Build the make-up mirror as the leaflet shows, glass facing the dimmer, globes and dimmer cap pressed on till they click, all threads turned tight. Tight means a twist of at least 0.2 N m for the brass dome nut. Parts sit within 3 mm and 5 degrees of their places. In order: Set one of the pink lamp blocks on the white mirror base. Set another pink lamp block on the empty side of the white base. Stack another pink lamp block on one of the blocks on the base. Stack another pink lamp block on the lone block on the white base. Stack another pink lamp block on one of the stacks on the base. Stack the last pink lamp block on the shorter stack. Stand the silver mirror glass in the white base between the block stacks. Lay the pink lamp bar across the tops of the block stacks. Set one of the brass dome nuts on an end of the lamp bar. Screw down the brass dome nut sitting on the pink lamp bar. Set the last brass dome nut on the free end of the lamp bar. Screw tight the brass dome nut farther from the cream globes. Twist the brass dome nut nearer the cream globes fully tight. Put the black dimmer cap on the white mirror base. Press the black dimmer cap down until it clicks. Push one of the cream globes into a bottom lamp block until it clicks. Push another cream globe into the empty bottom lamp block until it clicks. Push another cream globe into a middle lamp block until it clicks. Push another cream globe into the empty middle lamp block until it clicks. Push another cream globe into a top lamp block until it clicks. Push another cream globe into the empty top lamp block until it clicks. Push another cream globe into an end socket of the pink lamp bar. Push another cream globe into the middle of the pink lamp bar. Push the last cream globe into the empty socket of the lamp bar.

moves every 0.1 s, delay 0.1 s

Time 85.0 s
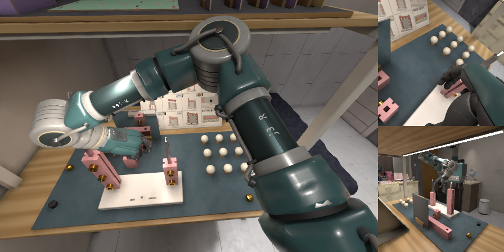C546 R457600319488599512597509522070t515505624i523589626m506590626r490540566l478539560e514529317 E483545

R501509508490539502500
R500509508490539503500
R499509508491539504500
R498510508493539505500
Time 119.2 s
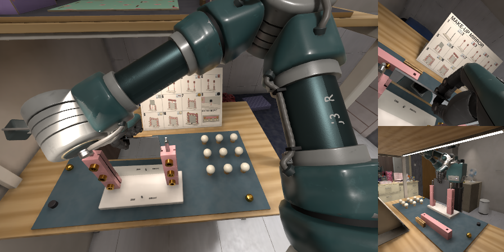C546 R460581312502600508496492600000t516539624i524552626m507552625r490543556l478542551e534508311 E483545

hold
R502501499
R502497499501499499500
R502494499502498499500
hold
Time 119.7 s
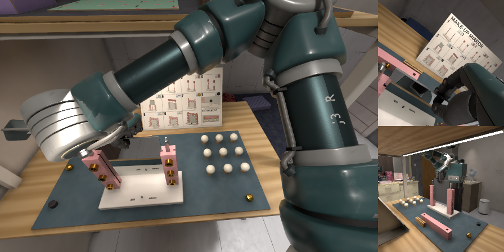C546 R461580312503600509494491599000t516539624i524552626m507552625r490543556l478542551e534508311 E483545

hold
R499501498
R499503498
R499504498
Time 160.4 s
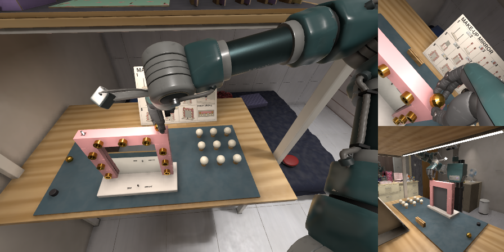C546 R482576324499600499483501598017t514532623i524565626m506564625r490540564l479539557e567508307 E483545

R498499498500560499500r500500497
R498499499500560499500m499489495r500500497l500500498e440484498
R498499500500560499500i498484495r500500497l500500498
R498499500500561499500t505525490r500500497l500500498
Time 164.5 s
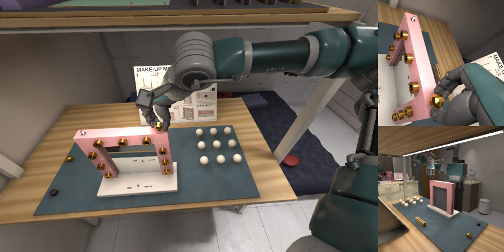C546 R482576324500600499425501566021t515530624i524568626m506566626r490540566l478539560e582520306 E483545

R499500497500547499500t503526490i498484496m499486494
R499499497501551499500r500500497e453467502
R498499498501552500500r500500497l501500497
R498499499501553500500m500488495e445475500
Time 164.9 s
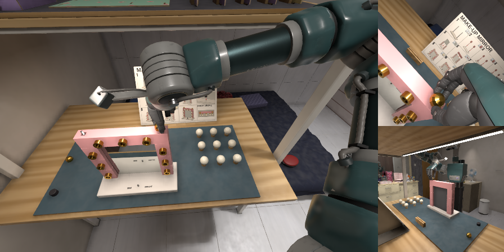C546 R482576323500600499483501599017t515533623i524566625m505564625r490540563l479539557e564507307 E483545

R498499499500553500500r500500497
R498499500500552499500m500489496r500500497l500500498e449487498
R499499500500552499500
R499499500500552500500
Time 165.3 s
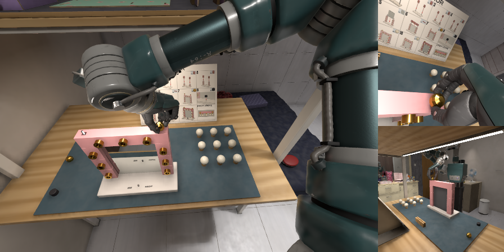C546 R482576324500600499555500583017t514532624i524565625m506563625r490540559l479539554e543501306 E483545

R500499501500552500500t504526490r500501498l500501498e467502501
R500499501500552500500
R501499501500551500500
R502499501500544500500t505524490i498488496m500491496r499501499l500501499
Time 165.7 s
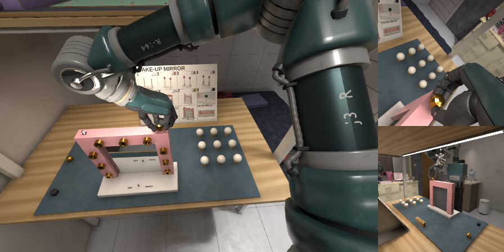C546 R481576324500600500597500523017t514532624i524565625m505563625r490541557l479540552e532503307 E483545

R503499501500535500500e494505503
R503499500500520501500t505523491i498489496r499502499
Rt505525490l500501500
R503499500500501501500t506526490i498489496
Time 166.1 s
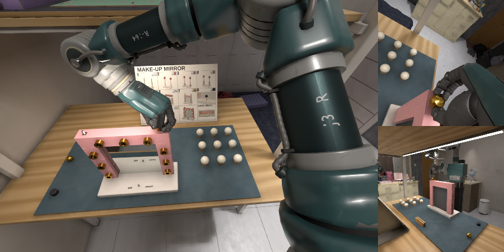C546 R482576324500600499598500482017t513531624i524564625m505562625r490542556l478541551e531504308 E483545

Rt506527489
R502499500500500500500t504521493i498492498m500493497
Rt501507498i499497499m500498499
R503498500500498501500t500499500i500501500m500501500
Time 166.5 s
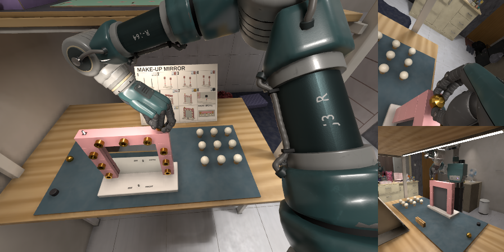C546 R482576324500600499598500481017t514531624i524564625m505562625r490543556l478542551e530504308 E483545

R502493500500487501500t500499500
R501488500500474501500t500499500i500502500m500502500
R499490499500461501500t501500499i500503500m500502500e511492495
R499496498500452500500t501496499i500506500m500506500r500499501l500499501e516490493
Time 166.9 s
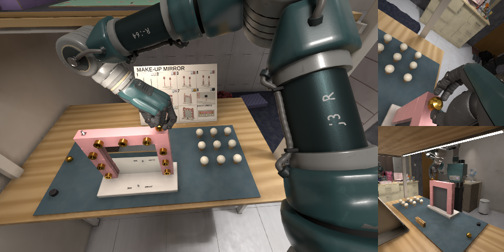C546 R482573324500600499600500499022t513528624i524565625m505563625r490543556l478542551e532503307 E483545

R499500497500447500500t501495500i500504500r500500503l501498503e520485488
R499500497500447500500m501504500r500499503l501498506
R500499497500447500500t501498501r500499507l500499504e536496497
R500500498500447500500m501501500l500500502
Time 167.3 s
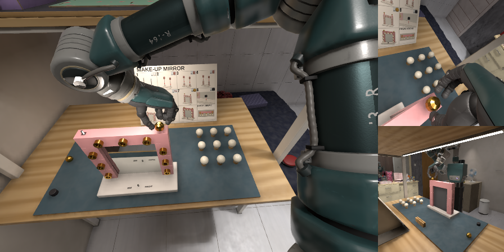C546 R482572324500600499575501566031t514524624i524570625m505569625r490542559l478540554e541498303 E483545

R501500498500447500500r500500504l500500502e551516507
R501500498500447500500r500500502
R501500499500448500500r500500502
R500500499500448500500l501500502
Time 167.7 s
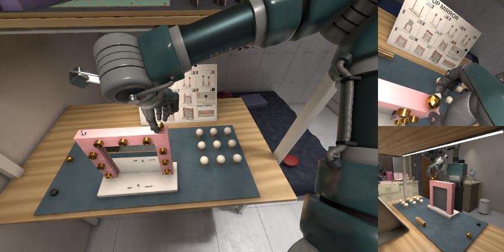C546 R482573324500600499507501600032t515523624i524570625m506570625r490541564l478540557e560503305 E483545

R500502499500447501500r500499501e552535499
R500504500500448501500
R500508500500456500500
R498509501500466500500l500499501
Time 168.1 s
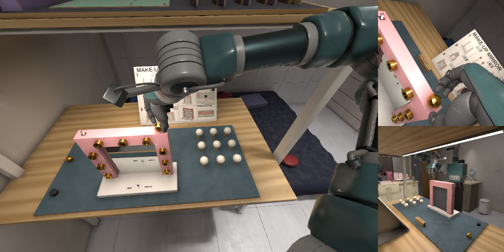C546 R482574324500600500430500572032t515523624i524570625m506570625r490540566l479540559e583520306 E483545

R498506500500480501500
hold
R500500498
hold
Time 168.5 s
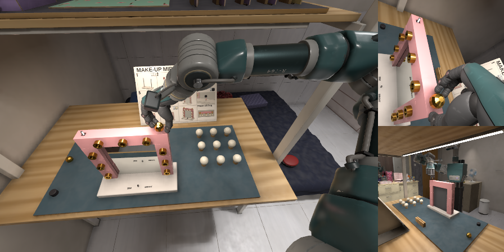C546 R482576324499600500415499553032t515523624i524570625m506570625r490540566l478539560e586524307 E483545

R499500499t500503500i500499500m500498500
R499500499499502499500t500506500i500493500m500496500
R499500499499504499500i500491501
R499499498500504500500t500505500i500501500m500496500
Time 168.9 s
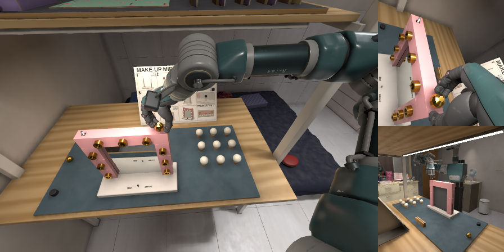C546 R482576324500600499416500555026t515526625i524568625m506568625r490540566l478539560e585524307 E483545

R500499498501505500500t500505500m500496501
R501500498500514500500t500502500i499501499m500501500e494491498
R500500497500526499500t501508497i499489498m500496498r500500499l501501499
R498500496500538499500t501514495i499485498m500494497r500500497l501500497
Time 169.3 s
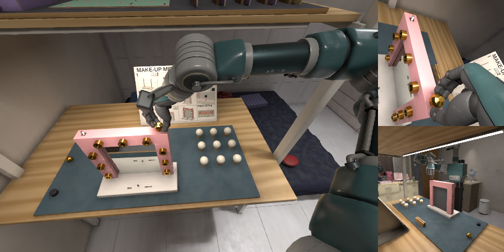C546 R482576324500600499423500563022t515531625i524569625m506566626r490540566l478539560e584522306 E483545

R498500497500547500500t501511496i499487498e463469502
R499499497500551500500t503513496i498488497m499493498r500500497l501500497
R499499497501552499500t505517494i497488496m499493497r500500497l501501497
R498499498500552499500t505520493i497486496m499492497e444476500
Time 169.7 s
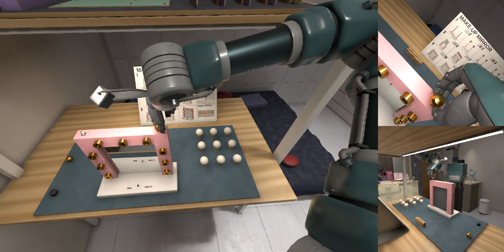C546 R482576324499600499483501599018t513532624i525566626m506564625r490540563l479539557e565508307 E483545

R498499499500553499500t505522491i497485495m500492496r500500497l500500498
R498499499500553499500t505524491i498484495r500501497l500500498
R498499500500552499500t505525490m500492497l500500498e454493499
R499499500500552500500r500501498l500501498
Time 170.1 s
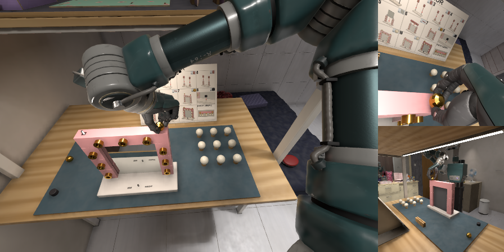C546 R482576324500600499556501583017t514532624i524565626m506563624r490540559l479540554e544502307 E483545

R499499501500552500500r500501498l500501498
R499499501500552500500e472505503
R500499501500551500500
R501499501500544500500t508525490r500501499l500501499
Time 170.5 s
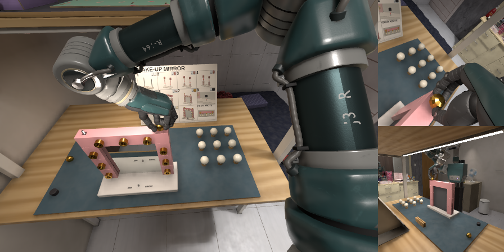C546 R481576324500600500597500523016t512532624i525564626m506563624r490541557l478541552e532503307 E483545

R502499501499534500500t508524491
R502499501499520500500
Rt508523491m500494497r499501499
hold
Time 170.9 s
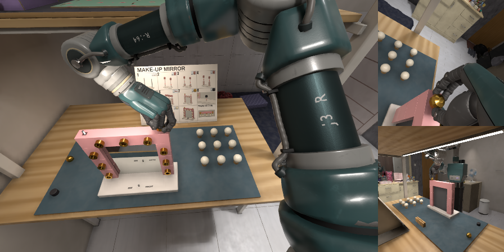C546 R482576324501600499599499483016t513531624i525564626m506562624r490542556l478542551e530505308 E483545

R502499500500500501500
Rt507517494i497490497m500496498
Rt502506498i499497499m500499499
R502498501500498501500t499500500i500501500m500501500
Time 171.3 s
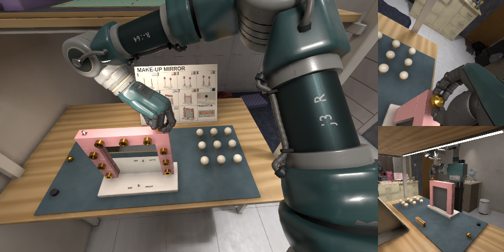C546 R482576324500600499598500482017t513531624i524564626m506562624r490543556l478542551e531505309 E483545

R501492501500488501500t500499500i501501500m500502500e502494495
R500487500500474500500t501500500i501502500m500502500
R499489498500460500500t501500500i500503500m500502500
R499496497500451501500t501495500i500506500m500506501r500499502l500499501e517491495
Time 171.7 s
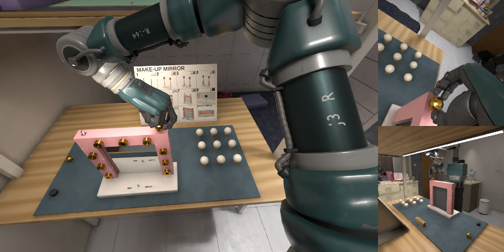C546 R482573324500600499600500499021t512528624i525565626m506564624r490543556l478542551e531503306 E483545

R499500497500447501500t501495500i499505500m500505501e522485489
R500500497500447500500t502496500r500498506l501498505e528488490
R500500497500447500500i499501500r500499504l501499504
R500500498500447500500m500501500l501498504
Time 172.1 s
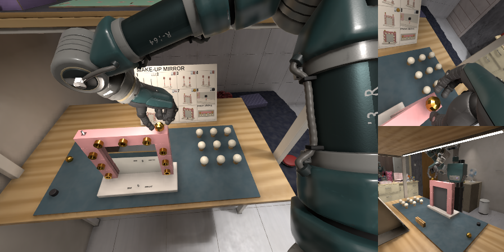C546 R482573324500600499575501567031t514524624i524570626m506569625r490541558l478540552e541498303 E483545

R501500499500447500500r500500505l501498503
R501500498500447500500l501499503
R500500498500447500500r500500504
R500500498500447500500
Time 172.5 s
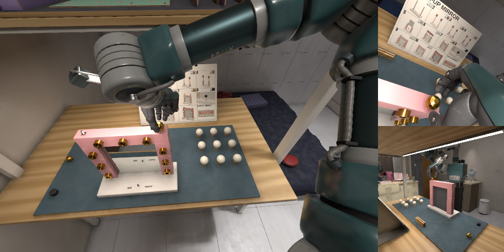C546 R482573324500600499497501600032t515523624i524571626m506570625r490540565l479538558e566506306 E483545

R500502499500448500500l500501501e551536501
R500504500500449501500
R499507501500456501500
R499509501500465501500e520526501
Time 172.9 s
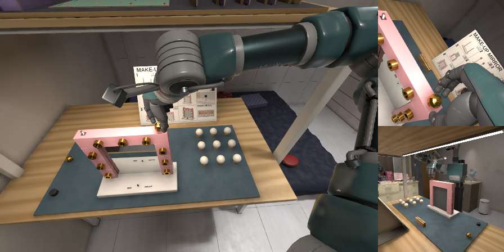C546 R482574324501600500436501577032t515523624i524571626m506570625r490540566l479539559e580517306 E483545

R498507500499479500500e511513500
Re504506500
R499500498500499500500
hold
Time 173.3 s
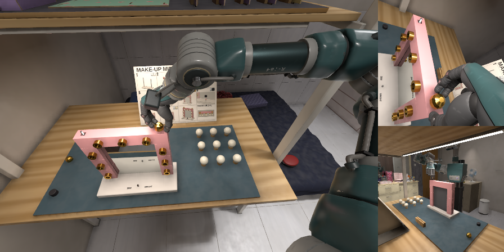C546 R481576324500600499414500551032t515523624i524571626m506570625r490540566l479539559e585524307 E483545

R500500499
hold
hold
R500500499500502500500t500504500i500494500m500495500
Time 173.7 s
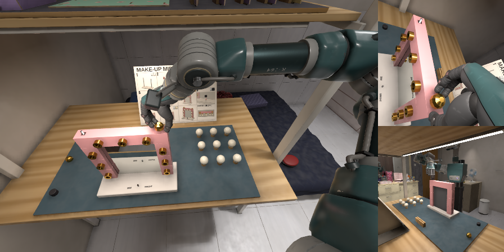C546 R482576324500600499414500551032t515523624i524571626m506570625r490540566l479539559e585524307 E483545

R500500499500503500500t500510500m500490500
R500499499500504500500t500506500i500494500m500495500
R499499498500505499500i500499499
R500500498500514499500t501502499i499496499m500497499
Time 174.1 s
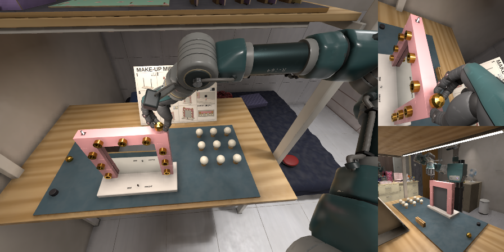C546 R482576324499600499416500554021t515530624i524567626m506565626r490540566l479539559e585524306 E483545

R500500497500526500500t502513496i498490497m500492497r500500498l500500499
R500499497500539500500t503523492i498485496m500487495r500500497l501500497e477476501
R499499496500547500500t503525491i498483495m500487495
R498499497501552499500r500500497e452466503
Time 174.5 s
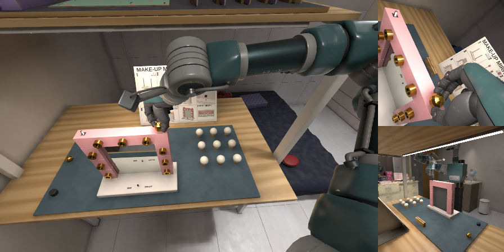C546 R482576324500600498440501580018t515532623i524567626m506563625r490540564l479539558e580518307 E483545

R498499497500553499500m499488495r500500497l501500498
R498499498500553499500l500500498e444473500
R498499499500553499500t505524490r500500497l500500498
R498499499500553499500l500500498
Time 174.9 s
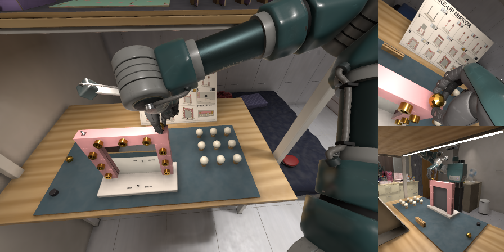C546 R482577324499600499510501599016t513532624i525565625m506562625r490540561l479539555e559506307 E483545

R498499500500552499500e454493499
R498499501500552499500r500501497l500501498
R498499501500553500500
R499499501500553500500e472505502
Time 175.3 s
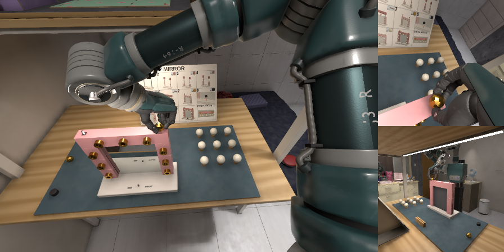C545 R482577324500600499582500558016t512531623i525564625m506561625r490541558l479540553e537503308 E483545

R500499501500551500500t507524491i497487496m500490496r500501499l500501499
R500499501500544500500
R501499501500535500500
R502499501500520500500t508524492m499491496r500501499l500501499
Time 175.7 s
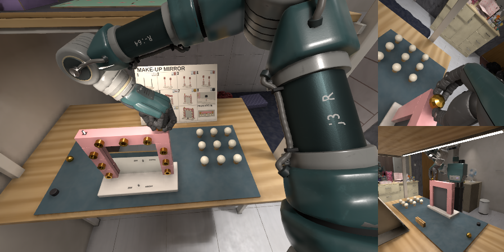C546 R482577324500600500600500500016t512531623i524564625m506561625r490542557l478541551e531504308 E483545

R502499501500508500500t508523492i498488496
Rr500501499
Rt509523492i498489496m500492496
Rt507517495i498492498m500494498
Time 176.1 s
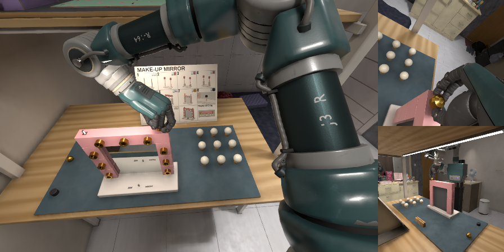C546 R482576324500600500598499481016t513531624i524564625m505561625r490543556l478542550e531505309 E483545

Rt502506498i499497499m500498499
R502498501500498501500t499500500i500501500m500501500
R501492501500488501500t500499500m500502500
R500487500500474501500t501499500i500502500m500502500e505491493
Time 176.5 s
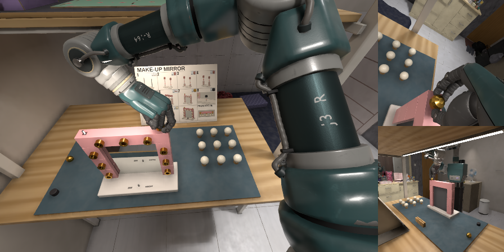C546 R482576324500600500599500484020t511528624i524564625m505562625r490543556l478542550e531505308 E483545

R499489498500460500500t501500499i500503500m500501499e510490493
R499496496500451500500t501496500i500506500m500506500r500499502l500499501e516490494
R499499497500447500500i500504500m501506500l500499503e521485489
R500500498500447500500t502496501i500503500m501505501r500498506l501497504
